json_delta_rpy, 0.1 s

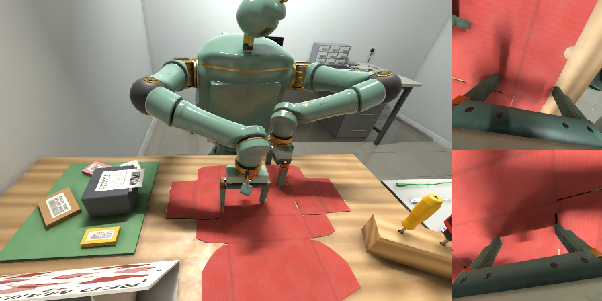R 546 -50 15, 0 0 -100, -1 -100 0, 110. L 423 83 16, 5 2 -100, -100 -5 -5, 110. Base. Camera 946 -166 498, -80 11 -59, 9 99 5

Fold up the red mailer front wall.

{}
